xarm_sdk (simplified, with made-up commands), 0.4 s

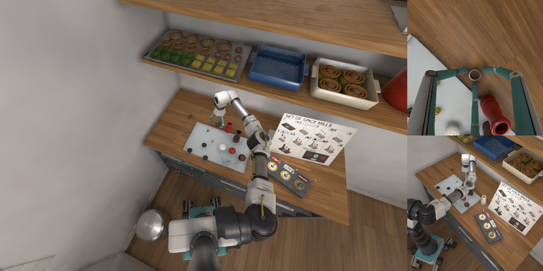R 715 -189 15, 0 0 -100, -14 -99 0, 44, tips 0 -28 200, 24 14 200, -25 14 199. Base. Camera 72 -13 1010, 48 -4 -88, -10 -100 0
arm.set_servo_cartesian([715.2, -188.6, 14.8, 179.9, 0.0, -8.3])
arm.set_gripper_position(213)
arm.move_thumb(0.0, -28.3, 199.7)
arm.move_index(24.4, 14.1, 199.7)
arm.move_middle(-24.7, 13.9, 199.1)
base.move(0.0, 0.0, 0.0)

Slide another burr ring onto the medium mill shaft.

arm.set_servo_cartesian([715.0, -188.2, 12.8, 180.0, -0.1, -8.3])
arm.set_gripper_position(217)
arm.move_thumb(0.0, -28.9, 200.0)
arm.move_index(24.8, 14.3, 200.2)
arm.move_middle(-25.4, 14.1, 199.2)
